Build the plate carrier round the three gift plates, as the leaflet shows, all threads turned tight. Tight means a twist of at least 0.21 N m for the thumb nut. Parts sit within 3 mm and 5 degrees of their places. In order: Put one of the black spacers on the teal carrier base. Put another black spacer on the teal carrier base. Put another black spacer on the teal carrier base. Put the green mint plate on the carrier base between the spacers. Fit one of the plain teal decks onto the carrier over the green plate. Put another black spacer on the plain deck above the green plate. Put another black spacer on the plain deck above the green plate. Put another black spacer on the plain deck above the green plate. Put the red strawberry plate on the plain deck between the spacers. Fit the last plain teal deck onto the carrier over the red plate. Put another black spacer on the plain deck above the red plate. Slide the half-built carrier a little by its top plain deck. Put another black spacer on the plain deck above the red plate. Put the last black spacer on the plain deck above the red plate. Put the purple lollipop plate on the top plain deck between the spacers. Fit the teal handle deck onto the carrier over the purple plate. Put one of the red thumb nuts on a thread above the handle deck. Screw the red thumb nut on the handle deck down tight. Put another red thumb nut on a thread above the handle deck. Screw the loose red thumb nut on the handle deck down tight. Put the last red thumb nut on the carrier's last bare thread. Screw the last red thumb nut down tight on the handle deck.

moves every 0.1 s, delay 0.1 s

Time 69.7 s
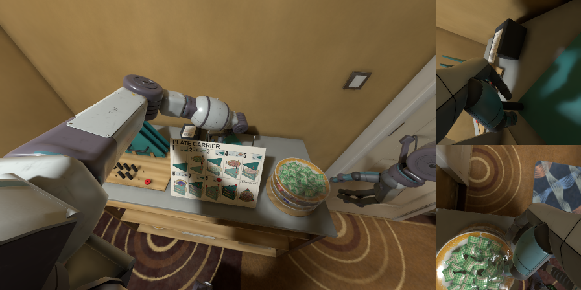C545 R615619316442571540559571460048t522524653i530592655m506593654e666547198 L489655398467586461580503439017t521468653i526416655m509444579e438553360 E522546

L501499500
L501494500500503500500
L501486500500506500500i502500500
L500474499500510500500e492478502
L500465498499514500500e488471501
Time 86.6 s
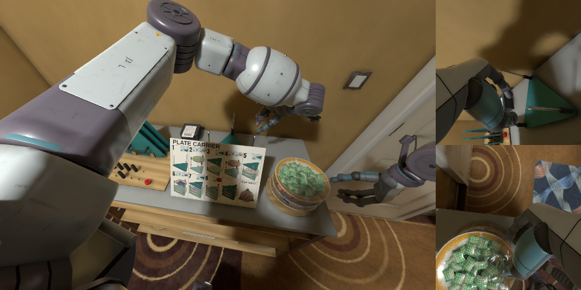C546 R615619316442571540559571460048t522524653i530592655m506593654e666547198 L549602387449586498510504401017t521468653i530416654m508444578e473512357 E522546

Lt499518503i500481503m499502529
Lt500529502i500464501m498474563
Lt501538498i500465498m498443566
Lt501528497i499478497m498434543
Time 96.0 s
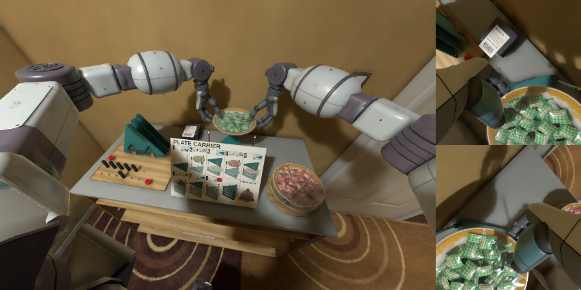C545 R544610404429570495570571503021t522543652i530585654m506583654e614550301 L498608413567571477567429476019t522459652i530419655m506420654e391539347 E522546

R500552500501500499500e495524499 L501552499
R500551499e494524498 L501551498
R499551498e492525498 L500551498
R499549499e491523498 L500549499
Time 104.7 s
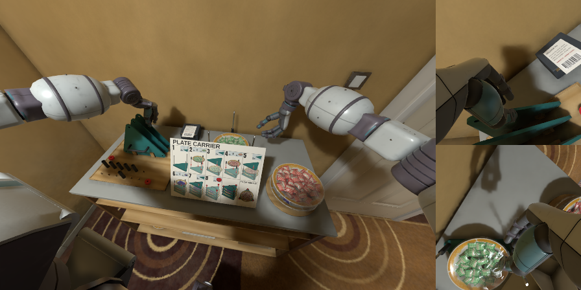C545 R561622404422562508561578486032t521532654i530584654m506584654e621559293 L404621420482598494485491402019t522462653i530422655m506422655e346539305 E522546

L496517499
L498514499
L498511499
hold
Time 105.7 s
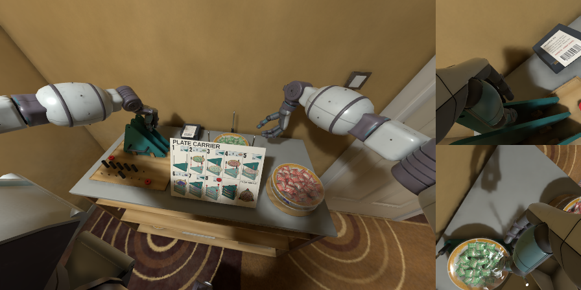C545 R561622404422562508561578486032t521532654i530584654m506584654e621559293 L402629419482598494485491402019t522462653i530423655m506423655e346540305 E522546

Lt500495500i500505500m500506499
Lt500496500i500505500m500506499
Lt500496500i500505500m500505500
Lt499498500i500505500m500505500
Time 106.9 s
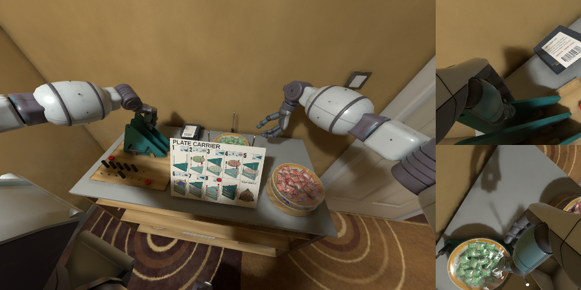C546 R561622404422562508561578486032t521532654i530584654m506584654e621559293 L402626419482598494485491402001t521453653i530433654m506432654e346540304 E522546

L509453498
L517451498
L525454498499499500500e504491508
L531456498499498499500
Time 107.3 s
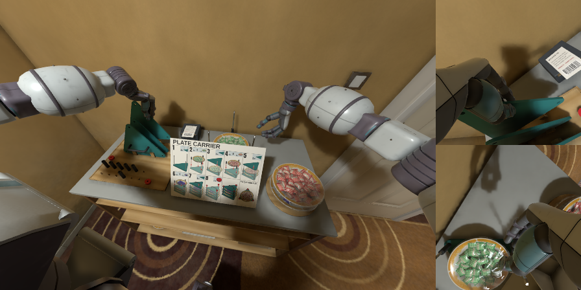C545 R561622404422562508561578486032t521532654i530584654m506584654e621559293 L406607419482598494485492402001t522453653i530433654m506432654e345538303 E522546

L536454502496497496500
L537455507494495493500
L532465511492493490500
L529469514491492488500
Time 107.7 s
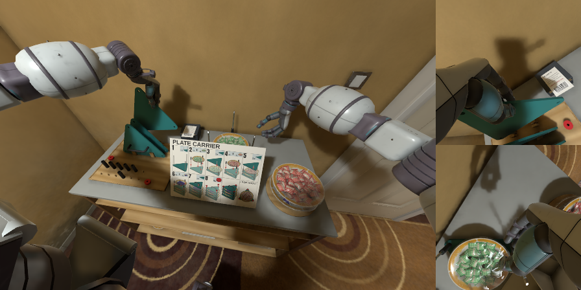C545 R561622403422562508561578486032t521532654i530584654m506584654e621559293 L420588419489599489489488401001t522453653i530433654m506432654e349534310 E522546

L526470516490491487500
L525472516490491487500
L524476514490491487500
L523480512491490488500
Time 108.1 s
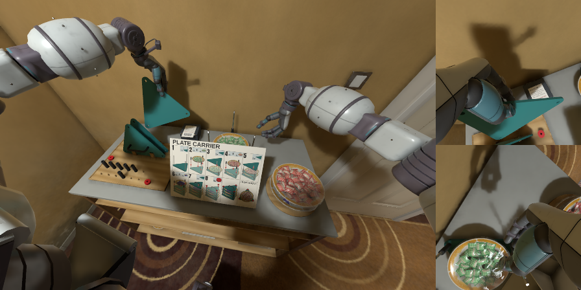C546 R561622403422562508561578486032t521532654i530584654m506584654e621559293 L433575424510596475498475403001t522453653i530433654m506432654e358530320 E522546

L523485509491490488500e515493515
L522490507490490488500
L520495505490489489500
L520500503491489489500
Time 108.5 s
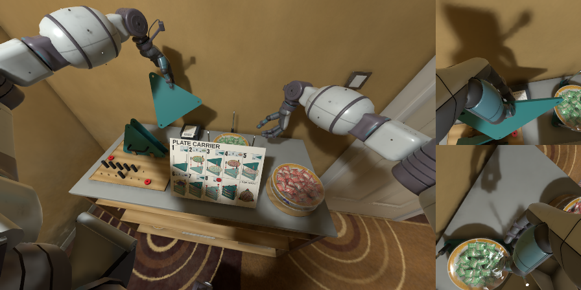C545 R561622403422562508561578486032t521532654i530584654m506584654e621559293 L444568428532588464506460408001t522453653i530433654m506432654e365528328 E522546

L519502501491489488500
L519503500490489488500
L519505499490489489500
L519508498490489490500
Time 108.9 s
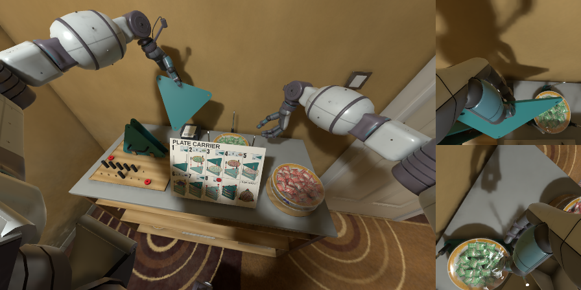C545 R561622403422562508561578486032t521532654i530584654m506584654e621559293 L453568429553574459512446417001t521453653i530433654m506432654e368530330 E522546

L518510498490489489500
L517512497490489489500
L517513495490488489500
L517514494490488489500e496506497
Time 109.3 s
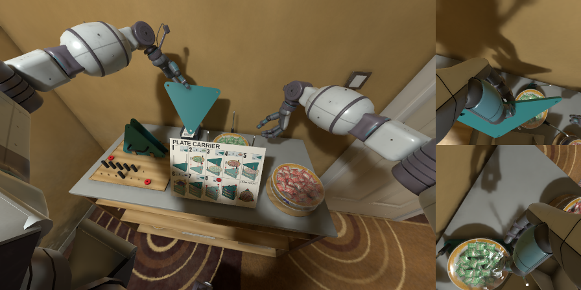C545 R561622403422562508561578486032t521532654i530584654m506584654e621559293 L462572428570558459515432428001t521453653i530433654m506432654e368533331 E522546

L517515493490489489500e496506497
L518515493489489489500
L518518493489488490500
L517519492490488490500
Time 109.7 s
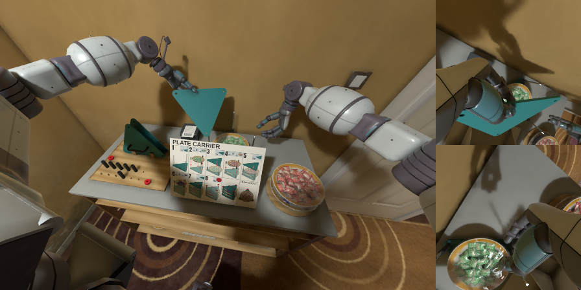C545 R561622403422562508561578486032t521532654i530584654m506584654e621559293 L471577425585540465514419443001t521453653i530433654m506432654e367536330 E522546

L517519491490488490500
L517518491489488489500
L517519491489489489500
L518519491490489490500
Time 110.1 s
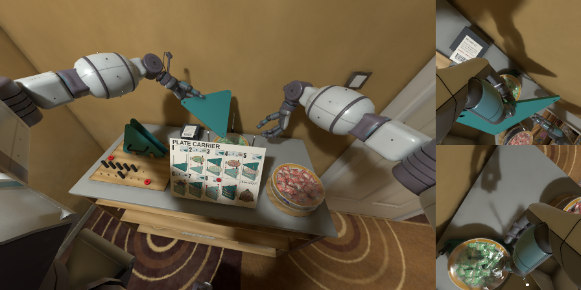C545 R561622403422562508561578486032t521532654i530584654m506584654e621559293 L479584422595521477510410459001t521454653i530433654m506432654e365541328 E522546

L519519491490488490500
L519519491490488489500
L518519490489488489500e498508497
L518519490489488490500e499507498
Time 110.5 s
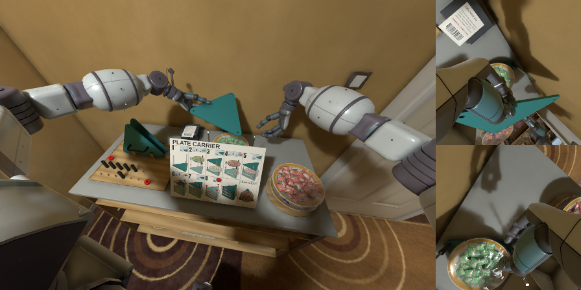C545 R561622403422562508561578486032t521532654i530584654m506584654e621559293 L488592419600504492501403474001t521454653i530433654m506432654e364546326 E522546

L519518490490488490500e500509498
L519521489490489490500e501512499
L517525491491490491500e503515500
L515530492492491492500e504518501
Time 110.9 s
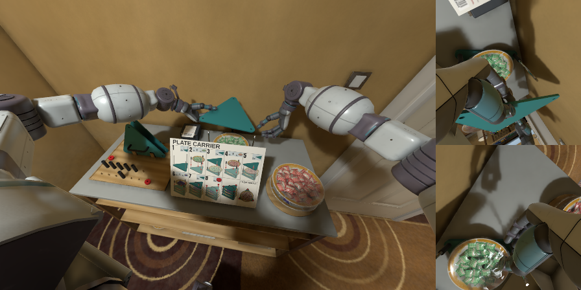C545 R561622404422562508561578486032t521532654i530584654m506584654e621559293 L496600416599488510490401489001t521454653i530433654m506432654e364550326 E522546

L509524495495494495500e504515501
L503517498498498498500t503479492e503510501
L500507500e502504501
L500504499500500499500
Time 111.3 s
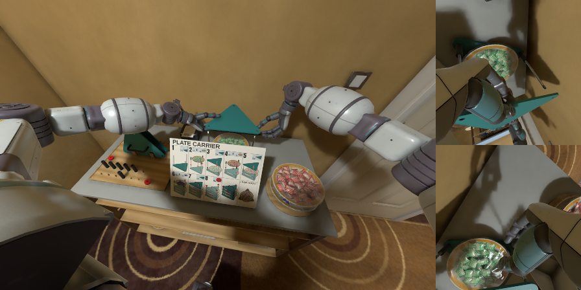C546 R561622403422562508561578486032t521532654i530584654m506584654e621559293 L500610414596482519483402495001t521454653i530433654m506432654e365556326 E522546

hold
hold
hold
L500503500499501499500
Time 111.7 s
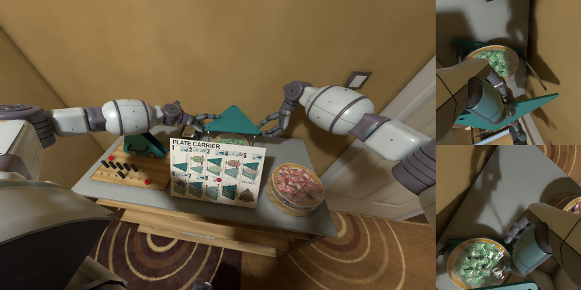C545 R561622403422562508561578486032t521532654i530584654m506584654e621559293 L500611414596482520482402495001t522454653i530433654m506432654e365556326 E522546

L500505501498503498500
L499507501498503498500e503512500
L499506502499503499500e503512499
L499504501499502499500e502508499
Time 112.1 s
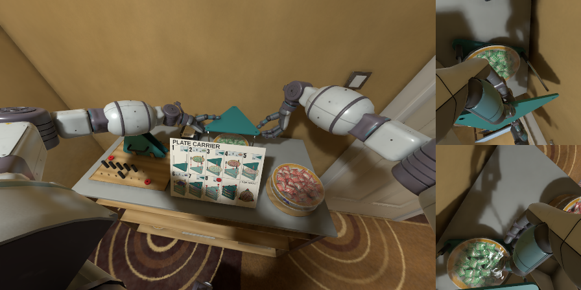C545 R561622403422562508561578486032t521532654i530584654m506584654e621559293 L500613415597481517481402498001t522454653i530433654m506432654e366559326 E522546

Le501503500
hold
hold
hold
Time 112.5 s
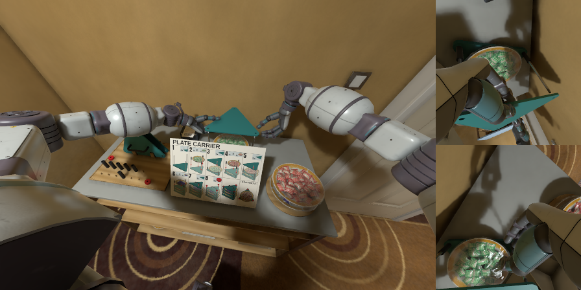C545 R561623403422562508561578486032t521532654i530584654m506584654e621559293 L500614415597480515480402499001t522454653i530433654m506432654e367561326 E522546

L500500500
L500502499
L500504499500499500500
L500505500
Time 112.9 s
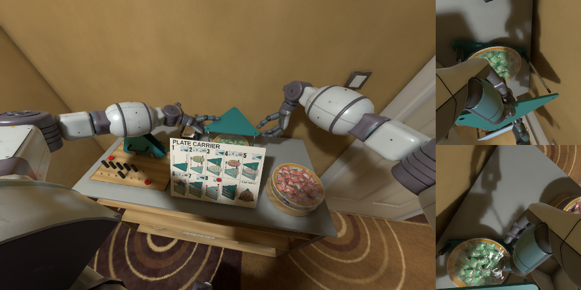C545 R561622403422562508561578486032t521532654i530584654m506584654e621559293 L500614415597480515480402499001t522454653i530433654m506432654e367561326 E522546

L500505500e500507498
L500505499e500509497
L500506499e500507498
L500505500e501505499
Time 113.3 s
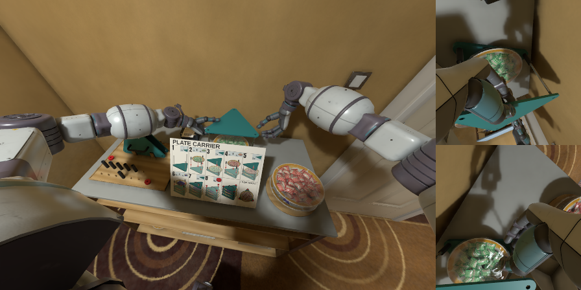C545 R561622403422562508561578486032t521532654i530584654m506584654e621559293 L500617415597481516481402499001t522454653i530433654m506432654e367564326 E522546

L500506500e501505500
L501505500e501504500
L500505500e501503500
L500504501e501503499
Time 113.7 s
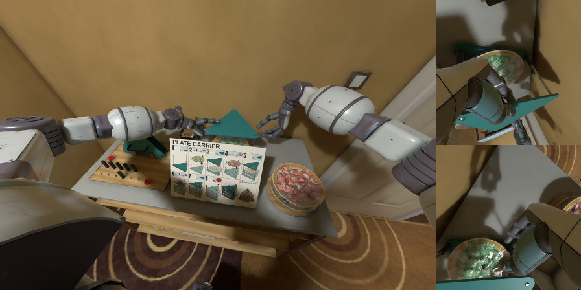C545 R561622403422562508561578486032t521532654i530584654m506584654e621559293 L500619414597481516481402499001t522454653i530433654m506432654e367565325 E522546

L500505500
L500505499
L500504500500499500500
hold
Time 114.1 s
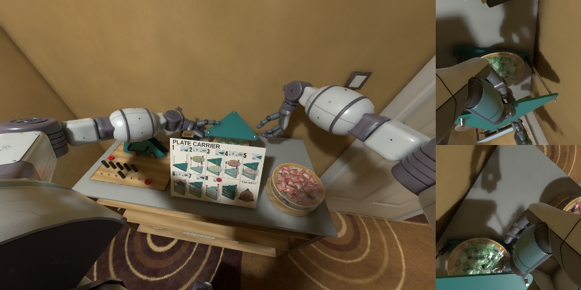C545 R561622403422562508561578486032t521532654i530584654m506584654e621559293 L500621415597480516480402499001t522454653i530433654m506432654e368567326 E522546

hold
R496499500
R490499501
R480498503
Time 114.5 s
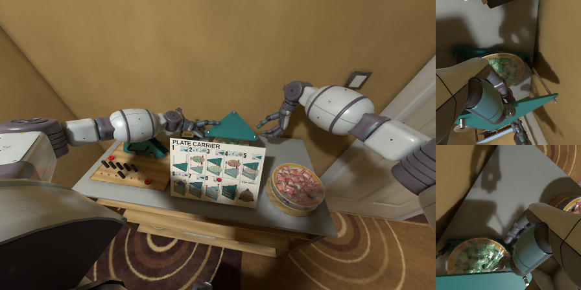C545 R560622403422562508561578486032t521532654i530584654m506584654e621559293 L500622415597481517481402498001t522454653i530433654m506432654e368567325 E522546

R473497504
R470497505
R471497505
R475497504e489497509
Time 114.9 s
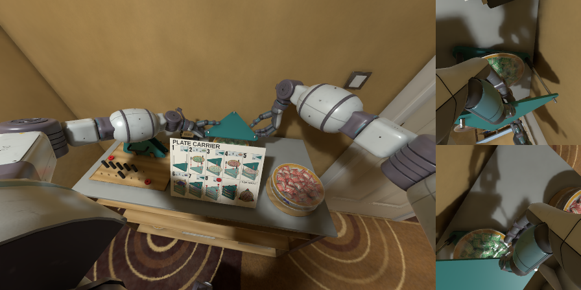C545 R550621405422562508561578486032t521532654i530584654m506584654e616560297 L500622415597481517481402498001t522454653i530433654m506432654e368567325 E522546

R478497503e490496508
R484497502
R489499501
R494500500
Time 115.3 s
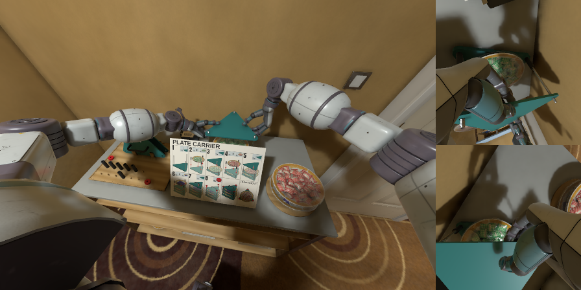C545 R540620406422562508561578486032t521532654i530584654m506584654e612558300 L500622415597481517481402498001t522454653i530433654m506432654e368567325 E522546

hold
hold
R500500500
hold
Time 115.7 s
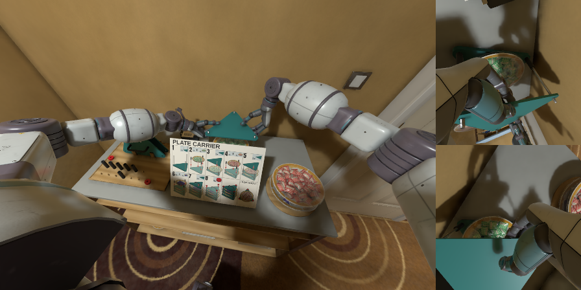C545 R539620407422562508561578486032t521532654i530584654m506584654e611559301 L500622415597481517481402498001t522454653i530433654m506432654e368567325 E522546

hold
L500498500498503507500t502483494i499509497m501506498
L501495500496506514500t501494498i500503499m500502499
L501492501496507516500t500501500i500500499m499500500
L502494500496507517500i500499500m500499500
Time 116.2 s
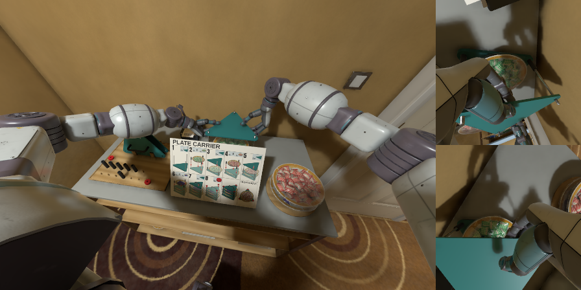C546 R538620407422562508561578486032t521532654i530584654m506584654e611559301 L500621415599491513490400501002t522454653i530433654m506432654e369561328 E522546

L502494500497507517500t500501500
L502494501498508517500t500501500i500499500m500499499
L503495500499508517500t500503500i500497500m500497499
L503495500500507517500t500506500i500492500m500493500
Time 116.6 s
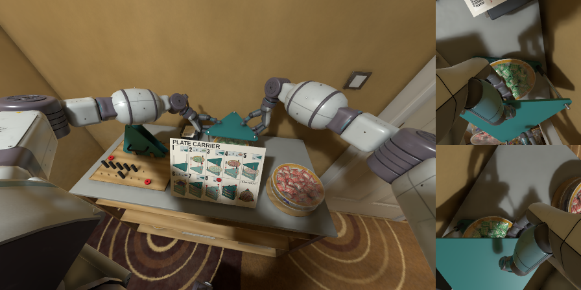C545 R538620407422562508561578486032t521532654i530584654m506584654e611559301 L500620414599515503515401506005t522456653i530431654m506430654e374553334 E522546

L503495500500507517500t500509500i500489500m500488500
L503496500501507517500t500510500i499486500m500487500e520482516
L504496500501508516500i499488500m500487499e521482516
L504496500501508516500i499492500m500494500
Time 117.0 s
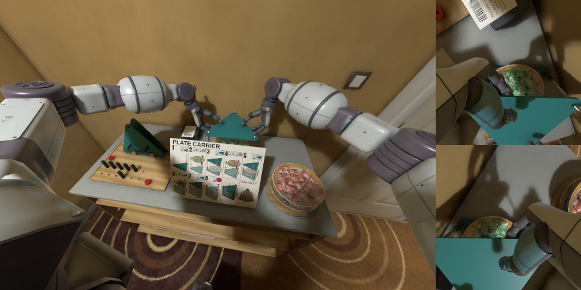C545 R538620407422562508561578486032t521532654i530584654m506584655e611559301 L501619414592539493539408502026t522465653i530419654m506418654e381546340 E522546

L504497500502507517500i500496500
R501500500 L504497501503507516500i500499500m500503501
R500504500 L503503500502504510500i500502500m500504500
R500511500 L501511499i500504500m500504500
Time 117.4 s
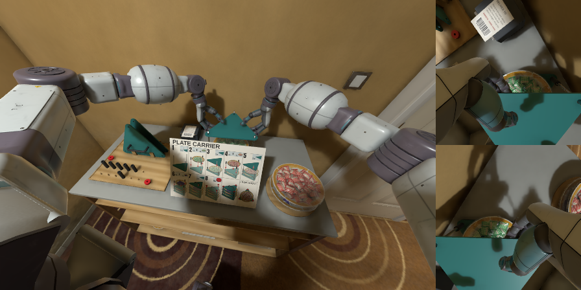C546 R538620406422562508561578486032t521532654i530584654m506584655e611559301 L501618414579559486559419495037t522468653i530411654m506411654e389540346 E522546

R499517500 L500517500i500504500m501504500
R499519500 L500520501i500503500
R500521500 L500522500m500503500
R500523500 L500522499e505506502
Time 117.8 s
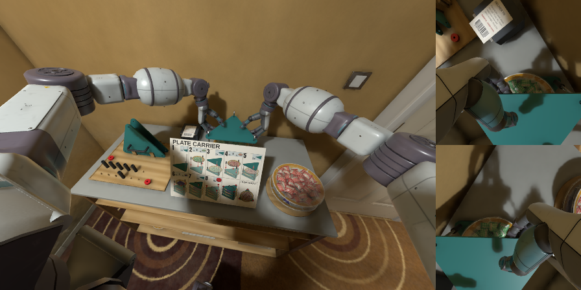C545 R538626406422562508561578486032t521532654i530584654m506584655e610562301 L502625414577562485562421494033t521469653i529415654m506416655e392542347 E522546

R500522500 L501521499m500501499
R500521500 L500521500
R500523499e497509499 L499524499
R500522500e498508500 L499522500
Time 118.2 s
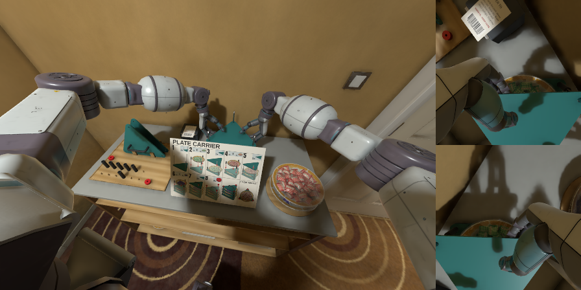C545 R538636407422562507561578486032t521532654i530584654m506584655e608567301 L502635414577562485562421493032t521469653i529415655m506417654e394546348 E522546

R500517500e498507499 L500517501
R501514499e498506499 L499513500m499500500
R505506499 L496507500
R508502498 L492503500
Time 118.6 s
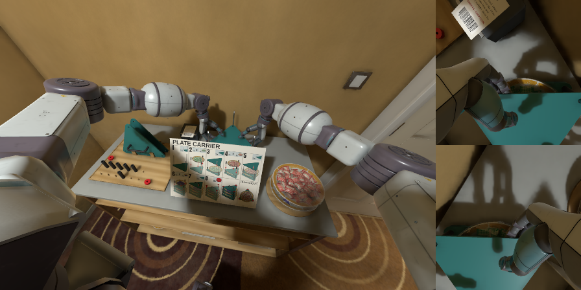C546 R538644406422562508561578486032t521532654i530584654m506584655e607570300 L502643414577562485561421494032t521469653i529415655m506417654e395549348 E522546

R511502498 L489502501
R512503498 L488503502m500499500
R513504498 L486504503
R514503498 L485502503m501500500
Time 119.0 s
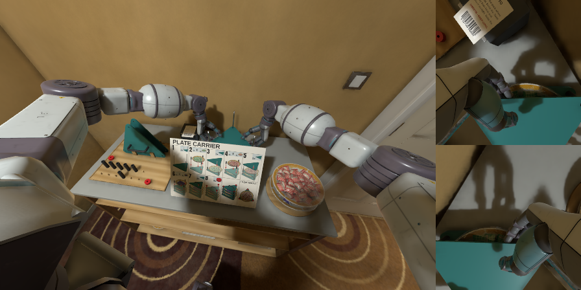C545 R543645406422562508561578486032t521532654i530584654m506584655e609571299 L498644414577562485562421494033t521469653i529415654m505416654e393550347 E522546

R517498498 L483497503
R519490497 L482490502e490492495
R516474497 L484474502e487485494
R513458498 L487458502e486482494
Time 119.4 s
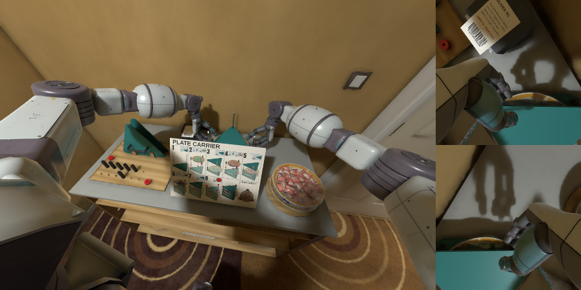C546 R550645405422562508561578486032t521532654i530584654m506584655e612571296 L490643415577562485562422494033t521469653i529415655m506416654e389549345 E522546

R511450498 L489451501e486481493
R510448498 L489449501e487481493
R510450499 L491450502
R509456499e509477499 L492455502
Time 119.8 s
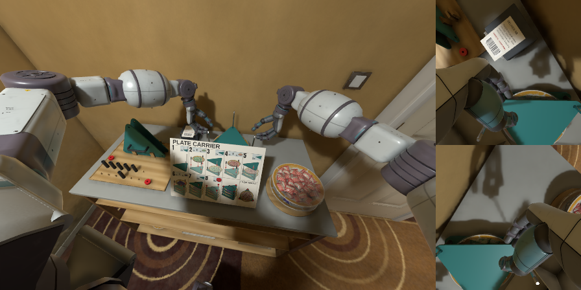C545 R555624404422562508561578486032t521532654i530584654m506584655e619561295 L485623416577562486562422493033t522469653i529415654m506416654e382540342 E522546

R506468499e506482499 L495467502
R504479500e503489499 L497479501
R501491500e501496500 L499491500
hold
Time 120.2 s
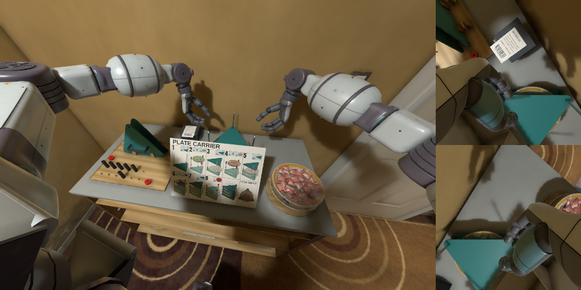C545 R558610404422562508561578486032t521532654i530584654m506584655e622553294 L482608417577562486562422494033t522469653i529415654m506416654e379536340 E522546

hold
R500498501 L501498501
hold
hold
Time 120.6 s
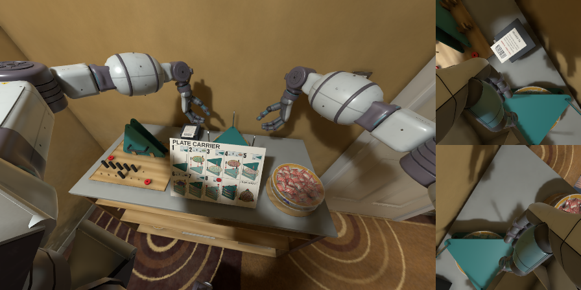C546 R558609403422562508561578486032t521532654i530584654m506584655e622553294 L482608417577562485562422494033t522469653i529415654m506416654e379535339 E522546

hold
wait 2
Lt500501500i500498501m500501500
Lt500510502i499487503m500509495
Lt500525502i496475502m501523474
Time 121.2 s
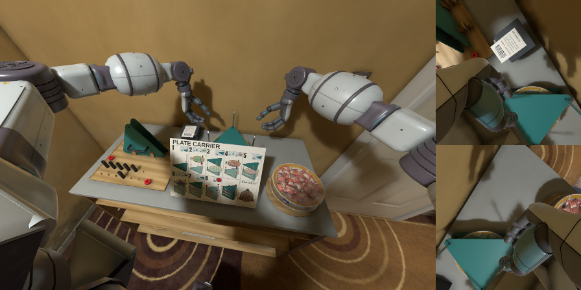C545 R558609404422562508561578486032t521532654i530584654m506584655e622553294 L482608417577562485562422494034t521469653i529414655m506417654e379535340 E522546

Lt500538499i494464498m502529451
Lt501531498i494469496m501517450
Lt500522496i497481496m501505468
Li498493498
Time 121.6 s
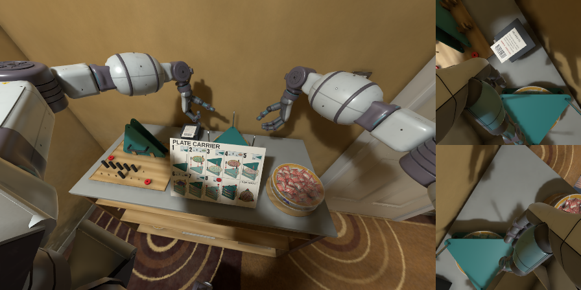C545 R558609404422562508561578486032t521532654i530584654m506584655e622553294 L482608417577562485562422494077t522508654i523374654m508446600e379535340 E522546

Lm501500496
Lt500501500
R502501497500501500500t500497499i500503500m500503500 L498499498500502501500t500492502i499503501m500500499
R505502492500502500500t500493499i500506500m500506500 L494498496501504502500t500488502i499506502
